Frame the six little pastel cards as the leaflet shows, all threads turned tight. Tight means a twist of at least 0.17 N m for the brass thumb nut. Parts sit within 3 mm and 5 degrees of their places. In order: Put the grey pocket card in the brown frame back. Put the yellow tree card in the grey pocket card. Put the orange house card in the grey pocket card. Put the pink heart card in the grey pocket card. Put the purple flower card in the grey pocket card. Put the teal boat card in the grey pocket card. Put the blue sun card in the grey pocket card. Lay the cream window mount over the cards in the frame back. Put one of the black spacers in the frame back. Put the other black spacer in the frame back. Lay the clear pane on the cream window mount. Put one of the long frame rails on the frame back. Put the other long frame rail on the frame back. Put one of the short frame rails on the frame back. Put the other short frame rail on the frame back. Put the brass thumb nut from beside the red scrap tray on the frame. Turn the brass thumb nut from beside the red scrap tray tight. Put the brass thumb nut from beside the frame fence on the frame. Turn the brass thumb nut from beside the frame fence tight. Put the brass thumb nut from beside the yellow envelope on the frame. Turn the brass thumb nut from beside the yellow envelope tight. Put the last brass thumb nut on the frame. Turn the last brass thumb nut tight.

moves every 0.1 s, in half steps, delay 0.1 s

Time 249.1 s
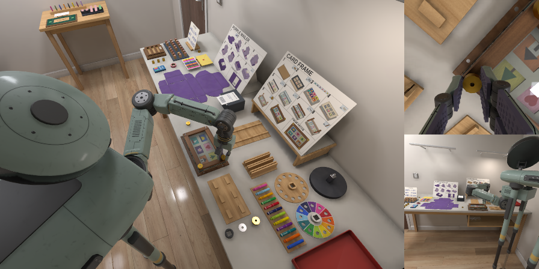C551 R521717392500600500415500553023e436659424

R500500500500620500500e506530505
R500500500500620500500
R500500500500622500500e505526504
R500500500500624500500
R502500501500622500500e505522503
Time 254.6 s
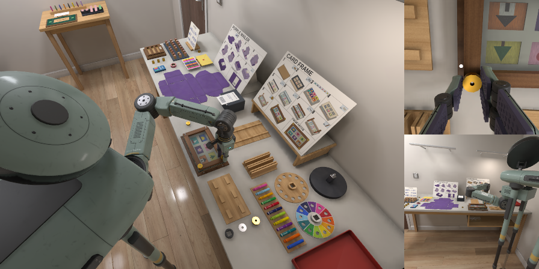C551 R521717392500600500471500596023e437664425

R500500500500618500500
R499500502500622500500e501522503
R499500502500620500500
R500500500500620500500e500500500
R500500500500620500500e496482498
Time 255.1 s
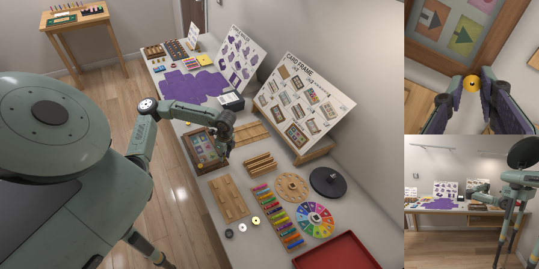C551 R521717392500600500572500569023e438671426

R502500501500622500500
R502500501500622500500e504518502
R502500501500622500500e500498500
R503500499500620500500e496480498
R503500499500620500500
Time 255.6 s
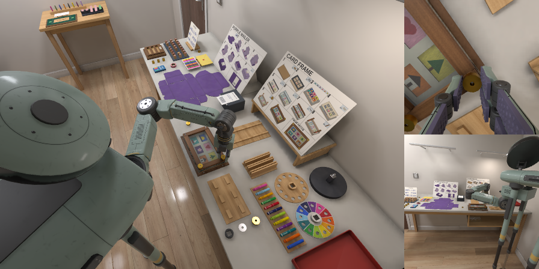C551 R520717392500600500594500466023e438670426

R503500499498618499500e502514501
R503500499498620499500e502510501
R503500499500622500500e498486499
R504500497500612500500e500492500
R502500496498572499500
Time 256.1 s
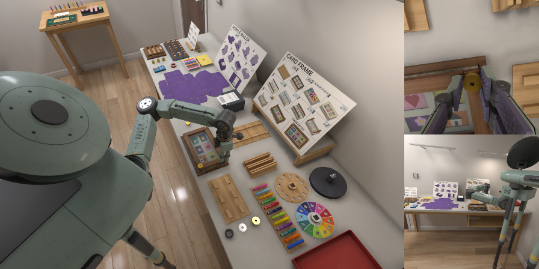C551 R520717393499600500513501401023e438670426

R502500496498526499500
R501500498
hold
R501500498500492500510
R501500498500452500509e496482498
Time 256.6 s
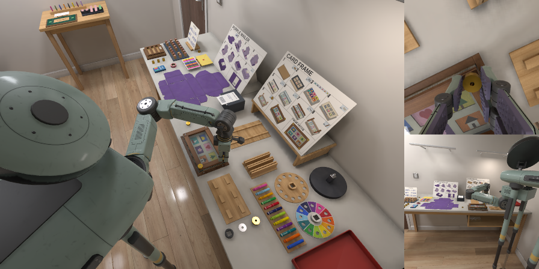C551 R521717392500600500492500400023e438670426

R501500498500406500500
R500500500500382500500e495476497
R500500500500378500500e495476497
R500500500500378500500e493470497
R500500500500376500500
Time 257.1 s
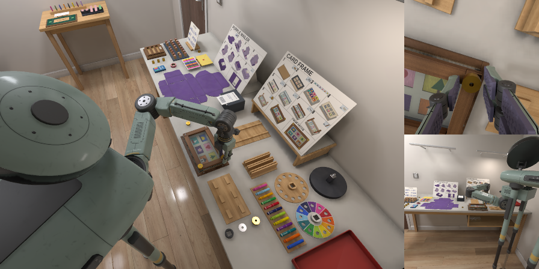C551 R521717392500600500572500430032e437665425

R500500500501378498500e492468494
R500500500500380500500
R500500500500378500500e497466492
R500500500500380500500
R500500500500382500500e494462490
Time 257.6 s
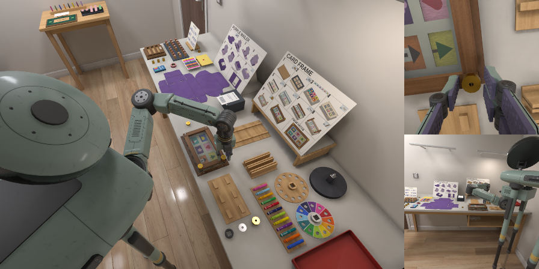C551 R521717392500600500594500534032e436657423

R500500500500380500500
R499498502500378500500
R500500500500380500500e498496499
R500500500500378500500
R501500498500378500500e500512504
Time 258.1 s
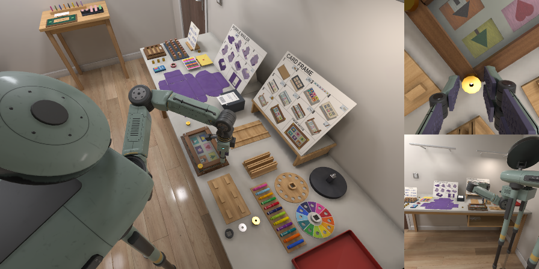C551 R521717392500600500513500599032e435650421

R500500500500378500500
R500500500500380500500e499504502
R499500502500378500500e498500499
R500500500500380500500
R500500500500380500500e500500500
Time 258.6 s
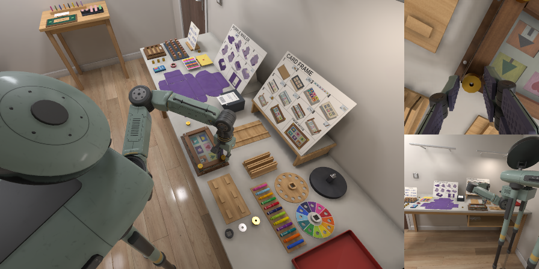C551 R521717392500600500417500556032e435651422

R500500500500378500500
R500500500500378500500e501508503
R500500500502396501486e500512504
R501500498500478500500
R500500500500568500500
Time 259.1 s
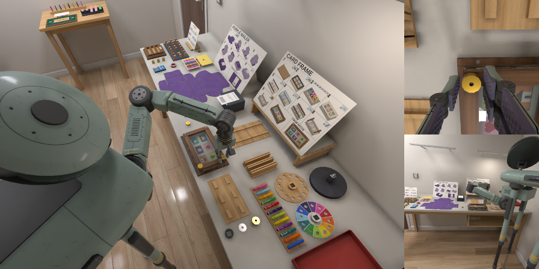C551 R521717392500600500408500462029e435651422

R500500500500610500500e503530508
R500500500500618500500
R500500500500620500500e503532508
R500500500500622500494
R500500500500620500500e504530506
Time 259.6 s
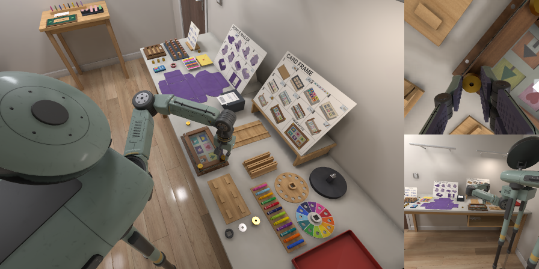C551 R521717392500600500418500558023e436660424

R500500500500622500500
R500500500500620500500e503522504
R500500500500622500500
R500500500500622500500
R500500500500620500500e505526503
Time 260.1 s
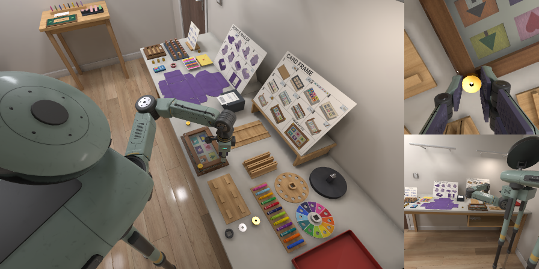C551 R521717392500600500515500599023e437667425

R500500500500620500500
R500500500500622500500e498494499
R500500500500622500500e496482498
R500500500500620500500e498492499
R500500500500620500500
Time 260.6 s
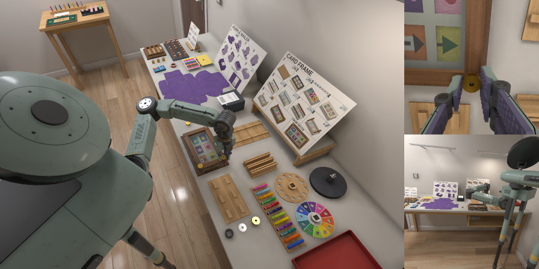C551 R521717392500600500595500532023e437670426

R500500500500622500500e503500499
R500500500500620500500e496482498
R500500500500620500500
R500500500500624500500e506518501
R500500500500622500500e506518501
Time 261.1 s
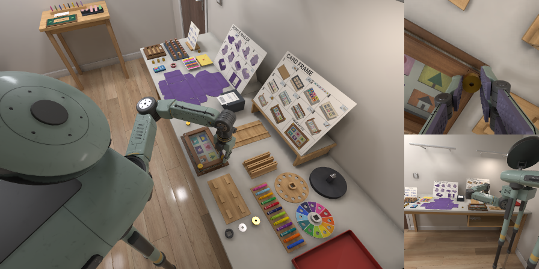C551 R521717392500600500571500430023e437670426

R500500500500622500500e496484498
R500500500500614500500e496480498
R500500500500572500500
R500500500500528500500
hold
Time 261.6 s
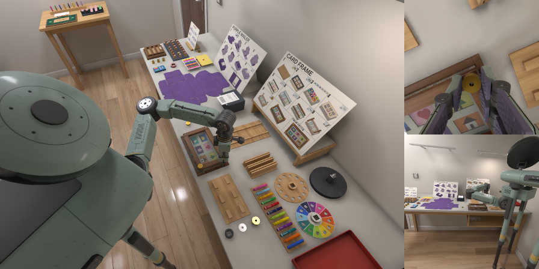C551 R521718392500600500492500400023e437670426

hold
R500500500500450500510
R500500500500402500509e497476496
R500500500500382500500
R500500500500380500500e495470496
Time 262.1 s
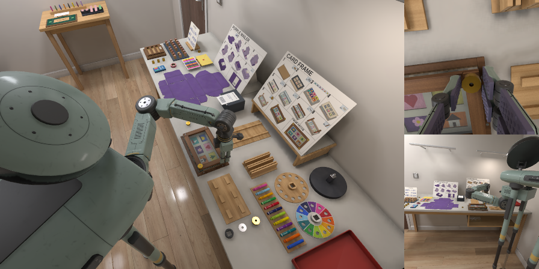C551 R521718392500600500535500407031e437668425

R500500500500378500500
R500500500500376500500e495472496
R500500500500380500500
R499500502500380500500e495466493
R500500500500378500500
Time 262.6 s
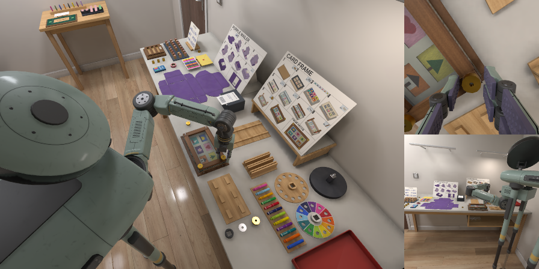C551 R521718392500600500599500489032e436661424

R500498500500378500500e498462490
R500500500500378500500
R500500500500380500500e496462489
R500500500500378500500e496478494
R500500500500378500500e498496499
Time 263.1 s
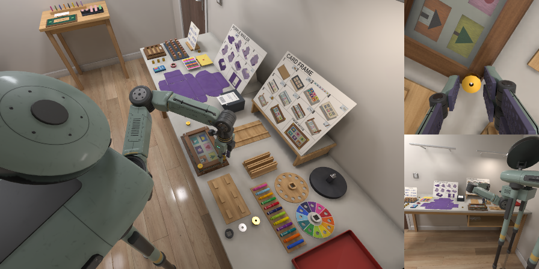C551 R521718392500600500554500584032e435652422

R500500500500380500500
R500500500500378500500e500500500
R500500500500380500500
R500500500500380500500e499506502
R500500500501382498500e499508502
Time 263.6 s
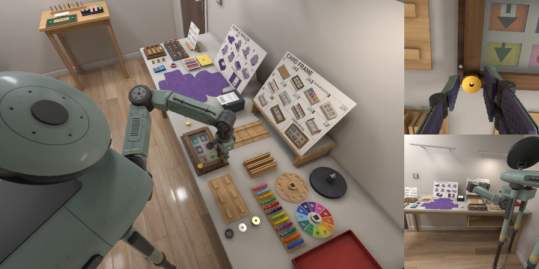C551 R521718392499600500449500586032e435650421

R502500501501380498500
R500500500500378500500e502502501
R500500500500380500500
R500500500500378500500e501508503
R500500500500396500486e498510504
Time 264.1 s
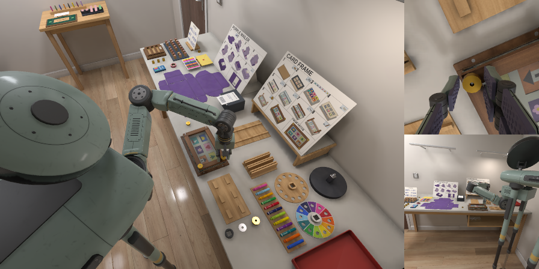C551 R521718392500600500400500492032e435650422

R501500498500480500500
R500500500500566500500
R500500500500612500500e502534510
R500500500500618500500
R500500500500620500500e501528507
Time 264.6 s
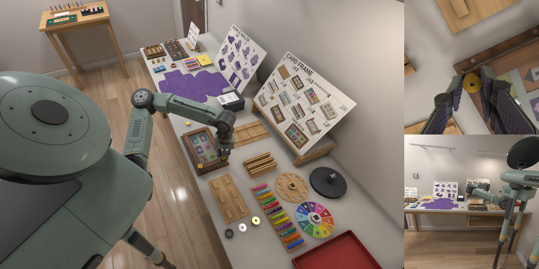C551 R521718392500600500401500517023e436656423

R499500502500622500494
R499500502500622500500
R500500500500622500500e506532505
R500500500500620500500
R500500500500622500500e505522503
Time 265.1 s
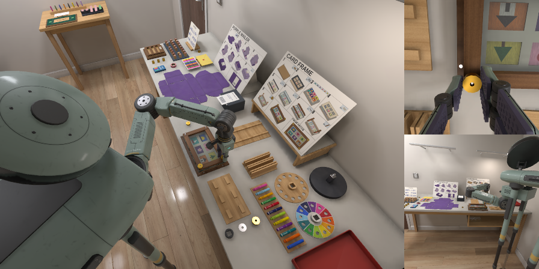C551 R521718392500600500471500596023e437665425

R500500500500622500500
R500500500500622500500e504520502
R502500501500622500500
R502500501500618500500e500498500
R502500501500620500500e498486499
